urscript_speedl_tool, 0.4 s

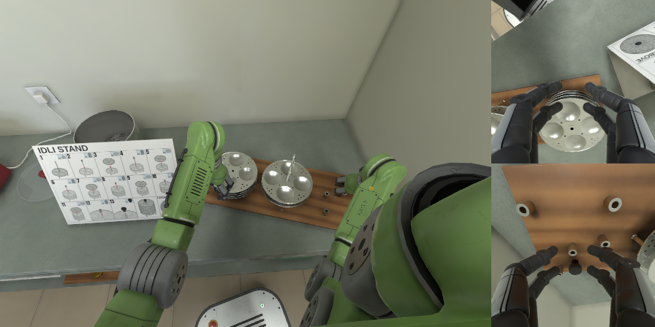R 364 728 384, 7 96 28, -97 0 24, 44, tips 18 -30 147, 18 30 147, -18 30 146, -18 -30 147. L -100 676 363, -2 100 -3, -91 0 42, 33, tips 18 25 146, 18 -24 147, -18 -24 146, -18 25 147. Base. Camera 806, 0 82 57, 100 0 0

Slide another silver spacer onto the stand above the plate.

speedl(in_tool([0.020, 0.000, 0.059, 0.00, 0.00, 0.00]), a=5) # right
rq_move(190) # right
set_thumb([0.000, 0.015, 0.000]) # right
set_index([0.000, -0.015, 0.000]) # right
set_middle([0.000, -0.014, 0.000]) # right
set_ring([0.000, 0.014, 0.000]) # right
speedl(in_tool([0.000, 0.000, 0.000, 0.00, 0.00, 0.00]), a=5) # left
rq_move(187) # left
set_thumb([0.000, 0.000, 0.000]) # left
set_index([0.000, 0.000, 0.000]) # left
set_middle([0.000, 0.000, 0.000]) # left
set_ring([0.000, 0.000, 0.000]) # left
set_base([0.000, 0.000, 0.000])
